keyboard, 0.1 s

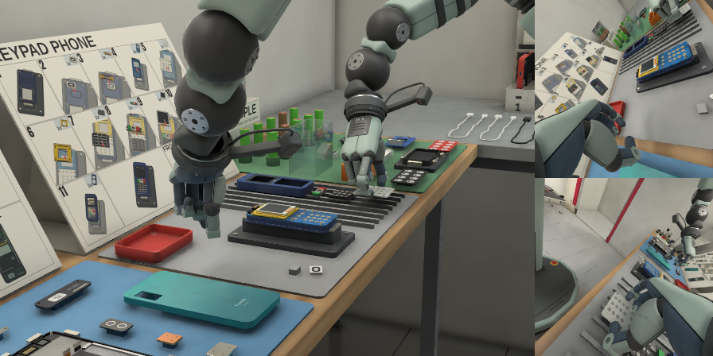R 158 331 1061, 20 98 -8, -45 1 -90, 26, tips 13 13 91, 13 66 91, 5 37 57, -8 34 51. L -76 301 817, 1 100 1, 32 0 -95, 10, tips 14 -24 90, 15 -55 91, 5 -36 63, -8 -34 56. Base. Camera 354, -1 28 96, 100 2 0

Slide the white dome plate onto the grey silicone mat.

R> d1 f4 w1 x3 L> x1
